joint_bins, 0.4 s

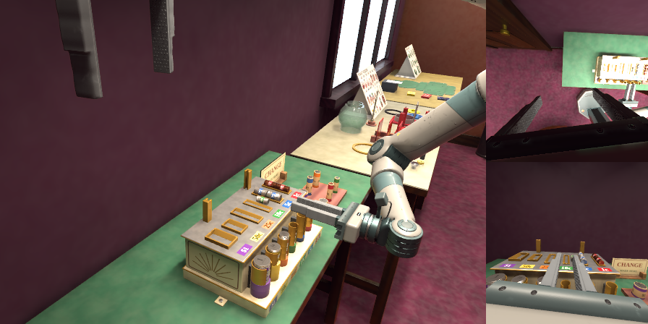R joints 40 22 -103 114 -53 -111 -78, 545 -90 178, 98 -19 0, -19 -98 -10, 29. L joints 121 38 -101 63 -72 108 -155, 686 376 585, 0 0 -100, 0 -100 0, 128. Torso joints 872. Base. Camera 431 725 673, 29 -86 -43, -94 -33 4

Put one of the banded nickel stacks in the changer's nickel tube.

112 158 179 143 160 175 109 64 128 128 128 127 128 128 128 255 128 128 128 128
